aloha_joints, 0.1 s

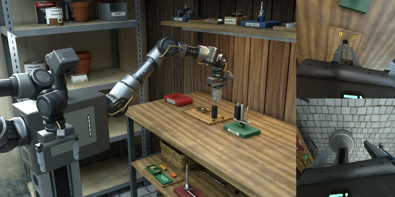R joints 138 29 -94 131 -74 44 -162, 351 -163 155, 0 0 -100, 0 -100 0, 110. L joints -11 136 -54 69 -33 64 -105, 247 810 131, 1 0 -100, -20 -98 0, 22. Torso joints 563. Base. Camera 1298 -552 679, -73 61 -30, 65 76 -4
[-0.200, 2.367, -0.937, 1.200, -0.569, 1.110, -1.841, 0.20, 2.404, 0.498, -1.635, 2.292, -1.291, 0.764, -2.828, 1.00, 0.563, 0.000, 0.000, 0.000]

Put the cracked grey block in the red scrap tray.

[-0.088, 2.328, -1.030, 1.240, -0.621, 1.040, -1.946, 0.00, 2.407, 0.497, -1.635, 2.290, -1.292, 0.767, -2.830, 1.00, 0.562, 0.000, 0.000, 0.000]
